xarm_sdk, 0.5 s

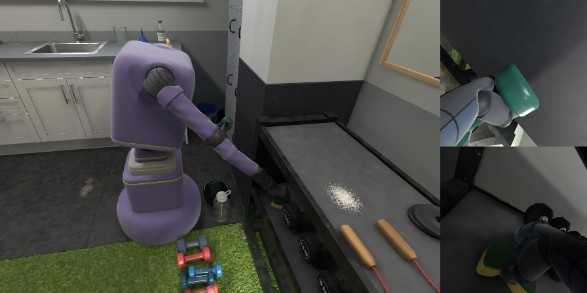R 656 -438 486, 17 2 -98, 87 -46 14, 33, tips 15 14 106, 26 62 107, 7 62 107. L 476 23 700, 54 -30 78, -69 37 62, 0, tips 17 -40 103, 26 -43 105, 7 -43 105. Camera 178 -1210 1380, 16 81 -56, 98 -18 2
right.set_servo_cartesian([656.4, -437.8, 485.5, 171.7, -5.8, 62.9])
right.set_gripper_position(335)
right.move_thumb(15.4, 13.7, 106.3)
right.move_index(26.3, 61.8, 106.8)
right.move_middle(7.2, 61.8, 106.8)
left.set_servo_cartesian([476.4, 22.9, 700.5, 38.4, -0.2, 61.3])
left.set_gripper_position(0)
left.move_thumb(16.8, -40.2, 102.9)
left.move_index(26.3, -42.8, 104.6)
left.move_middle(7.2, -42.8, 104.6)

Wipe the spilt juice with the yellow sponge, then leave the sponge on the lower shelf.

right.set_servo_cartesian([656.2, -437.7, 485.7, 171.7, -5.9, 62.9])
right.set_gripper_position(163)
right.move_thumb(17.3, 28.8, 104.4)
right.move_index(26.3, 55.8, 105.1)
right.move_middle(7.2, 57.5, 106.0)
left.set_servo_cartesian([478.1, 22.1, 705.3, 39.2, 1.0, 61.4])
left.move_thumb(20.8, -64.9, 88.1)
left.move_index(26.3, -25.8, 93.6)
left.move_middle(7.2, -34.8, 100.6)
